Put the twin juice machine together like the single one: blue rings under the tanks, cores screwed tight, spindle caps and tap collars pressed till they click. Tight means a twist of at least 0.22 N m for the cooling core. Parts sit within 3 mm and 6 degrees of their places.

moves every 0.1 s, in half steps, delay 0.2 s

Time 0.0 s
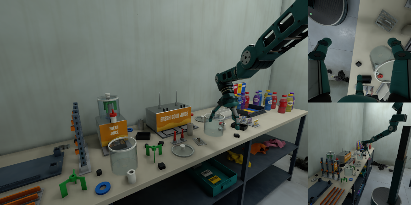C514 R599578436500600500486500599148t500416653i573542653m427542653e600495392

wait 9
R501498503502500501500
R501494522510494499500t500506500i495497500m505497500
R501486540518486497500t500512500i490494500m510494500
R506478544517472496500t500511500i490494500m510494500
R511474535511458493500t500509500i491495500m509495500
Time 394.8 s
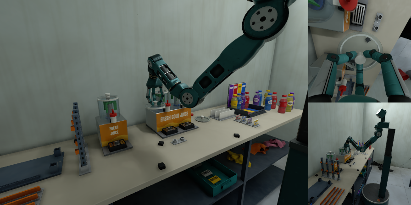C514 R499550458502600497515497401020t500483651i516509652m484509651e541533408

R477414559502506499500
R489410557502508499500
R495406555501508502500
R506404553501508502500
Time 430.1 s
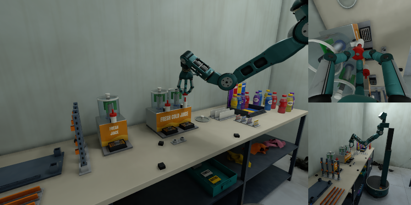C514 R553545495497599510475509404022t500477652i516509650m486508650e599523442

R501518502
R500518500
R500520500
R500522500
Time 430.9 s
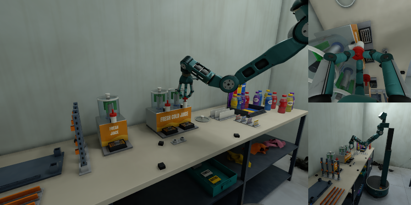C514 R554553495498599510475509404022t500477652i516509650m486508650e601526441

R500510500
hold
hold
hold
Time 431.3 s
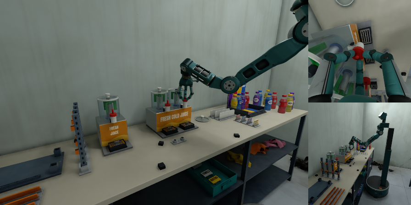C514 R553556495497599510475509404022t500477652i516509650m486508650e602527440

R502500499
R502502499
R500506500500500497500
R500510500
R500512500500500500500
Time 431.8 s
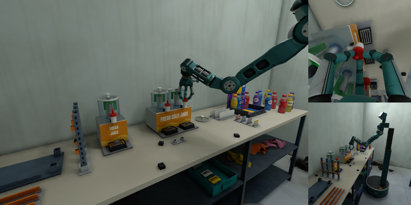C514 R554556495498599510475510404022t500477652i516509650m486508650e602527440

R500512500
hold
R500502500
hold
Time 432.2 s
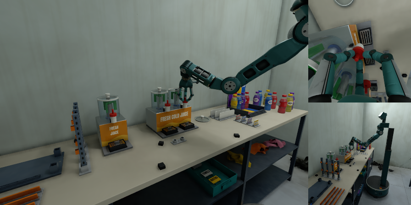C514 R554558495498599511475510404022t500477652i516509650m486508650e602528440

Rt500519491i482490489m519489488
Rt500520490i481489488m520488486
R500500500t500514494i488493493m513493492
R501498502t500500498i502501500m498501499
R501498504494506499500t500491500i512507502m487508502
R502500509489512498500t500489501i514508503m484509503
R503502510486514498500
R503502510486514498500t500496501m494503501
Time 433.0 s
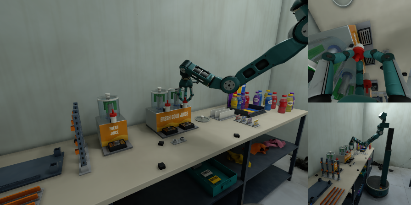C514 R554558495499600508472507404033t500473651i521512651m480512651e602527441

R502506506i502501500
R501510502
hold
R499502498498500501500t500501500
